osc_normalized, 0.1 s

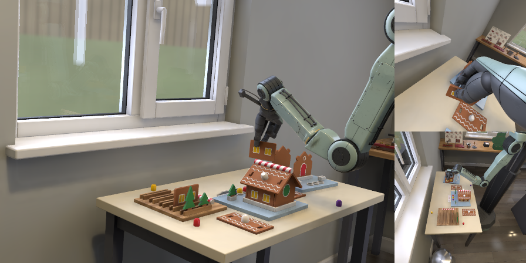R 442 -402 171, 22 -15 -96, -43 -90 5, 1, tips 19 45 149, 31 65 150, 8 66 150, -13 51 67. Base. Camera 524 1464 501, 8 -98 -17, -99 -9 8

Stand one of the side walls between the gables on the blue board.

[-0.089, -0.121, 0.003, -0.003, -0.004, -0.111, 1.00, 0.000, 0.000, 0.000, 0.000, 0.000, 0.000, 0.000, 0.000, 0.000, 0.000, 0.000, 0.000, 0.000, 0.000, 0.000]
